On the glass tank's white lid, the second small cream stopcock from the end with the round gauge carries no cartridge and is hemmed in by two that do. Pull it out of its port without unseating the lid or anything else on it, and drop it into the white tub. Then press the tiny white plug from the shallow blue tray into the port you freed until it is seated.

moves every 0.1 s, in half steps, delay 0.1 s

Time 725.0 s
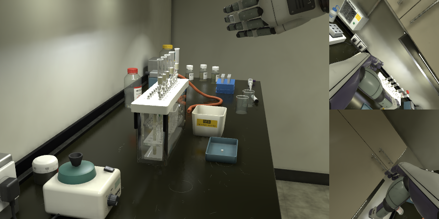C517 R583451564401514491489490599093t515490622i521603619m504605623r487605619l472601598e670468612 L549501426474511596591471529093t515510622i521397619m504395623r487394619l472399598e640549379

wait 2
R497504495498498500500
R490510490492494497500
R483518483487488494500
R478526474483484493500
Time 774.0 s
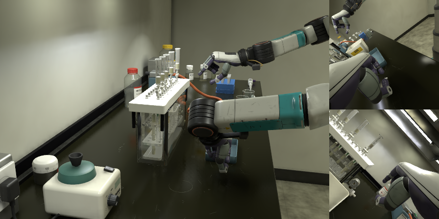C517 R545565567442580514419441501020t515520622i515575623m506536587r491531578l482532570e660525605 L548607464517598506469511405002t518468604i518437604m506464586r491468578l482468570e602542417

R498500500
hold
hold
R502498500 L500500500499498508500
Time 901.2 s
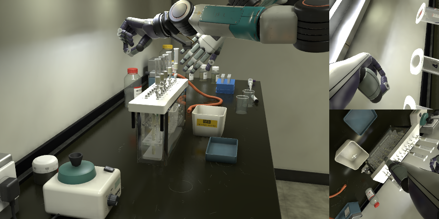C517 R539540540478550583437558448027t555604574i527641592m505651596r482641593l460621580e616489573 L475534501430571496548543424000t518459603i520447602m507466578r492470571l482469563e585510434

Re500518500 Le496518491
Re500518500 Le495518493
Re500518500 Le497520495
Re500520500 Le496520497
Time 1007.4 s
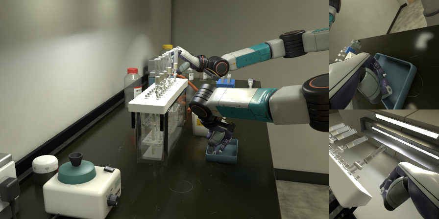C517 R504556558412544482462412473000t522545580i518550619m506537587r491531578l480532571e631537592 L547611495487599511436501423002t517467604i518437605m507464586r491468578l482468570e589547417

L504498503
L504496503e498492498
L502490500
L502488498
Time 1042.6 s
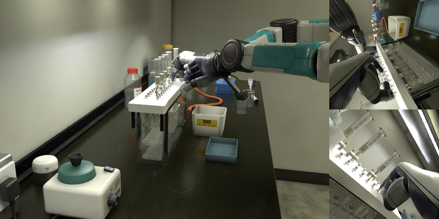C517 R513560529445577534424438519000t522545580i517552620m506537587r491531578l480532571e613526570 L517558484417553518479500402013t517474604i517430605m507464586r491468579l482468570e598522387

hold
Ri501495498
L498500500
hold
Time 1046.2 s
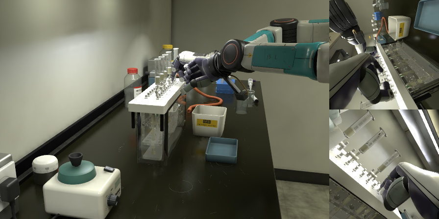C517 R513560529445577533424438519000t521545580i517553620m506537587r491531578l480532571e613525570 L517558484417553518479500402013t517474604i517430605m507464586r491468579l482468570e597522387

Ri501495499
hold
hold
L498500502
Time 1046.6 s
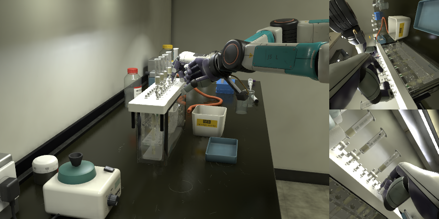C517 R513560529445577533424438519000t521545580i517555621m506537587r491531578l480532571e613526570 L518558484417553518479500402013t517474604i517430605m507464586r491468579l482468570e598522387

Ri501493498
Ri501492497
Ri501491497 L500500502
hold
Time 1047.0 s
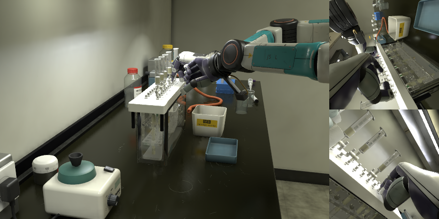C517 R513560529445577533424438519000t521545580i517553620m506537587r491531578l480532571e613526570 L517558484417553518479500402013t517474604i517430605m507464586r491468579l482468570e598522387

hold
R500514500i502490496
Ri502490496
hold
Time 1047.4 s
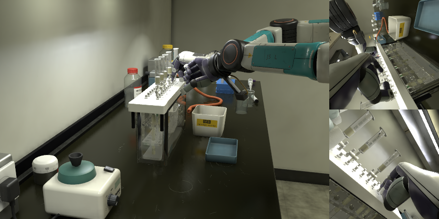C517 R513560529445577533424438519000t521545580i517552620m506537587r491531578l480532571e613525570 L517558484417553518479500402013t517474604i517430605m507464586r491468579l482468570e597522387

Ri502489496
R502514500
R502510500i501488495
R502506500i501488495
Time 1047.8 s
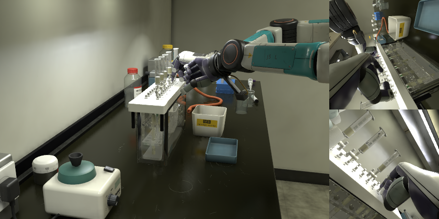C517 R513560529445577533424438519000t521545580i518552620m506537587r491531578l480532571e613525570 L517558484417553518479500402013t517474604i517430605m507464586r491468579l482468570e597522387

R502504500
R504500501i502490496
R504496501 L500498500
R502492500
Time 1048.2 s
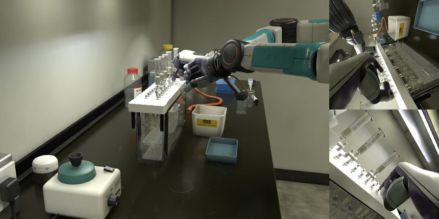C517 R513559529446577533424438519000t521545580i519546618m506537587r491531578l480532571e613525571 L517558484417553518479500402013t517474604i517430605m507464586r491468579l482468570e598522387

R500490500
R500488500i500499500
R502490500i499504502e500488500
R502494500i499505502
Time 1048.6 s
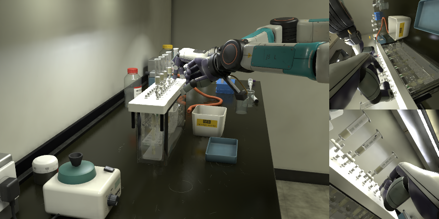C517 R514557529446577533423439519000t521544580i519544617m506537587r491531578l480532571e613524571 L517558484417553518479500402013t517474604i517430605m507464586r491468579l482468570e598522387

R498498498
Ri499502501
hold
R500502500
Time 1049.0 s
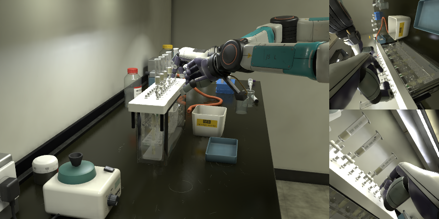C517 R513557529446577533423439519000t521545580i518549619m506537587r491531578l480532571e613523571 L517558484417553518479500402013t517474604i517430605m507464586r491468579l482468570e598522387

R500506502
R500506502
R500504502
hold
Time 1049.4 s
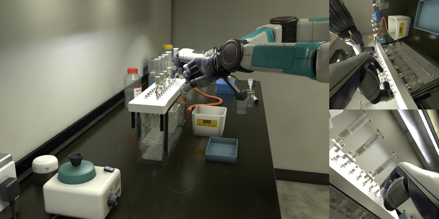C517 R513558529446577533423439519000t521545580i518549619m506537587r491531578l480532571e613523570 L517558484417553518479500402013t517474604i517430605m507464586r491468579l482468570e598522387

hold
hold
R502502500
R502504500
R502506500
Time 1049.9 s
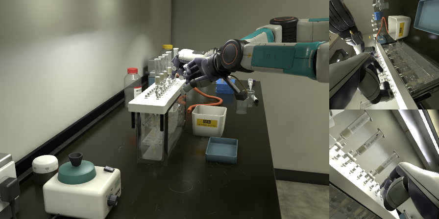C517 R513559529446578533423439519000t521545580i518549619m506537587r491531578l480532571e613524570 L517558484417553518479500402013t517474604i517430605m507464586r491468579l482468570e598522387

R502506500
R502506500
R500506500
hold
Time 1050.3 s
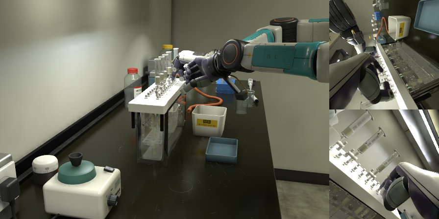C517 R513559529446577533424438519000t521545580i518551620m506537587r491531578l480532571e613525570 L517558484417553518479500402013t517474604i517430605m507464586r491468579l482468570e598522387

hold
hold
L502502498i500501500
R500498500i500498499 L514510488500502502500t500496500i500504499
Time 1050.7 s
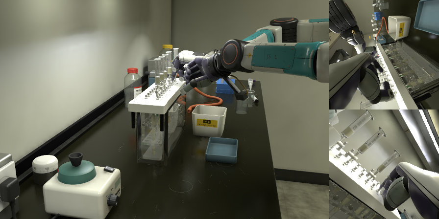C517 R513560529446577533424438519000t521545580i518551620m506537587r491531578l480532571e613525570 L517558484417553518479500402013t517474604i517430605m507464586r491468579l482468570e598522387

R500492500 L531522477502504502500t500495500i501505499
R500488500 L545532466501506504500i501505499
R502484500500502500500i500501500 L556540464503506507500i500504500
R502488498500510500500i500501500 L567540488502508509500i500504500
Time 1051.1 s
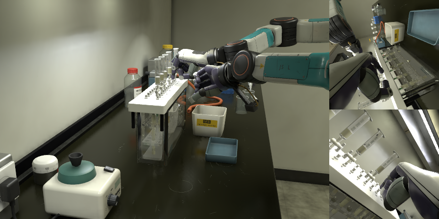C517 R513558529446578533423439519000t521545580i518549619m506537587r491531578l480532571e613524570 L525563478416550521476500403006t517470604i518435605m507464586r491468579l482468570e602524381

R503496496498518498500 L572536519502510509500t500498500
R500500498494520497500 L562524552502510509500t500497500
R498500500494520497500i500501501 L551512577502508509500t500499500i500502499r500501499
R500500500493520495500e487496469 L545506586502508509500t501498499i501504498m500501496r500501496l501500498
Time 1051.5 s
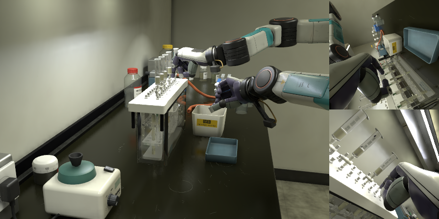C517 R513557529452579538426440530000t521545580i518550619m506537587r491531578l480532571e611524566 L539570485415544528469500405002t517467604i518438605m507464586r491468579l482468570e608534377

R500500498493520495500i500499500 L542506583503508507500t500499500i500499500m500500501r500500499l500499501
R498496498492520497500i500499500 L539504574503508507500i500498501
R498500498491520496500 L536504568503506507500
R500500500489520496500 L533504563503506507500
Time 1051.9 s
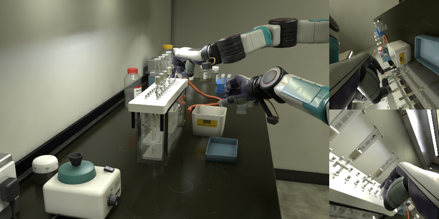C517 R513557529461583540429445545000t521545580i518550619m506537587r491531578l480532571e608524559 L547571503414539533464500407000t517466604i519438604m507464587r491468578l482468570e604547386

R500498500489518496500 L530502556501506504500l500500501
R500498500487518495500 L526502548501504504500
R500498500486518497500 L523502541501504504500
R500500500486518499500 L518502532
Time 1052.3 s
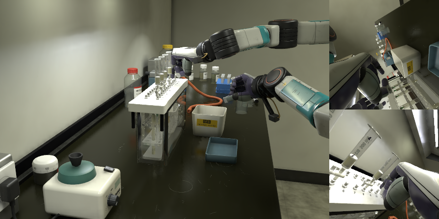C517 R513558529469588536435453560000t521545580i518550619m506537587r491531578l480532571e606525553 L553572515414536537461500408000t517466604i519438605m507464587r491468578l482468570e601554396

R502498500486518499500 L516500525502502502500
R500500500 L508500514
R500500502498504500500 L503500507
hold
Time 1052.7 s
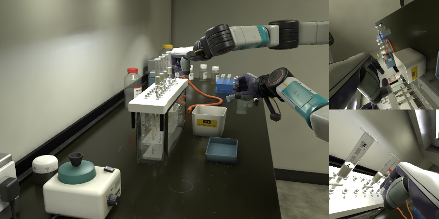C517 R513558529473591532441459570000t521545580i518550619m506537587r491531578l480532571e605525549 L556572520414534538460500409000t517466604i519438605m507464587r491468578l482468570e601558400

hold
hold
hold
R501498496 L501500496
hold
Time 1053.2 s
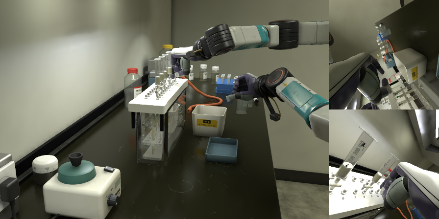C517 R513558529473591532442458570000t521545580i518550619m506537587r491531578l480532571e605525549 L556572520414534538459500409000t517466604i519438605m507464587r491468578l482468570e601558400

R500498498 L500498498
hold
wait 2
R500502500
R500504500
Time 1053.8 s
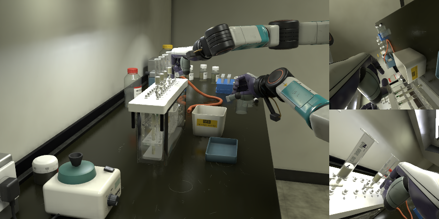C517 R513558528473591532442458570000t521545580i518550619m506537587r491531578l480532571e605525548 L556572519414534538460500409000t517466604i519438605m507464587r491468578l482468570e601558400

R502506500
R502504500
R504504501
R502504498
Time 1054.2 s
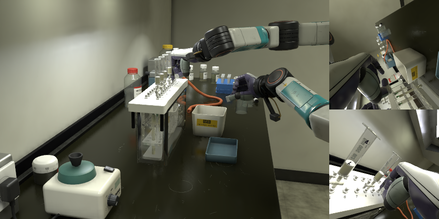C517 R513559529473591532442458570000t521545580i518550619m506537587r491531578l480532571e606526548 L556572520414534538459500409000t517466604i519438605m507464587r491468578l482468570e601558400

R500508500 L500500500
R498510498i500499500 L498500500
R500510500
R500512500
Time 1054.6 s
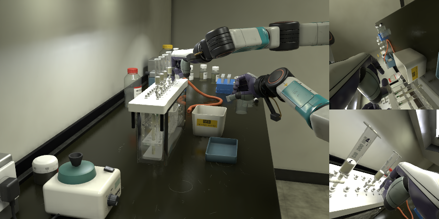C517 R513559528473591532442458570000t521545580i518551620m506537587r491531578l480532571e606526548 L556572520414534538460500409000t517466604i519438605m507464587r491468578l482468570e601558400

hold
R500512500
R500512502i500498499
hold
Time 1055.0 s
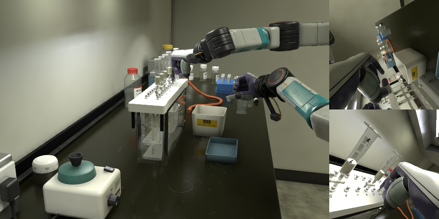C517 R513560528473591532442458570000t521545580i518551620m506537587r491531578l480532571e605526548 L556572519414534538460500409000t517466604i519438605m507464587r491468578l482468570e601558400

hold
Ri501496499
R500514500
R500518500i501495499
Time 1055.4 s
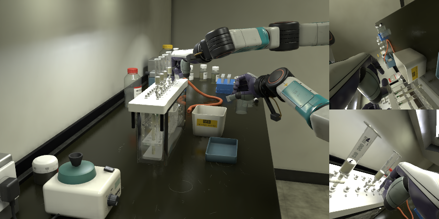C517 R513560529473591532442458570000t521545580i518550619m506537587r491531578l480532571e605526548 L556572519414534538460500409000t517466604i519438605m507464587r491468578l482468570e601558400

R500520500i500498499
R500522500i500498499
Re500502500 L498500500
hold
